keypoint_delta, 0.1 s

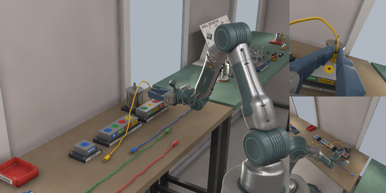R 33 704 1723, -82 8 56, 56 -1 83, 12. Camera 1664, 0 39 92, 100 0 0

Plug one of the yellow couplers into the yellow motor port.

R500503500502500503496500495
